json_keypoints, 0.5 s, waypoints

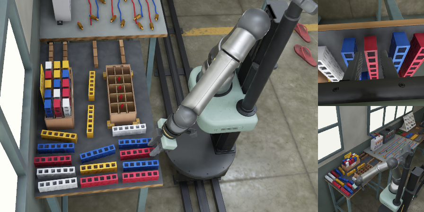R 374 342 867, 42 1 -91, -3 100 0, 32. Base. Camera 562 994 2093, -16 -56 -81, -98 15 9
{"arm": {"points": [323.0, 341.1, 975.7, 374.4, 316.5, 867.0, 372.8, 368.3, 866.9]}, "base": [0.0, 0.0, 0.000]}

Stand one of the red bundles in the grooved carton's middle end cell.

{"arm": {"points": [323.0, 341.2, 955.0, 374.5, 316.9, 846.2, 372.8, 368.6, 846.1]}, "base": [0.0, 0.6, 0.000]}
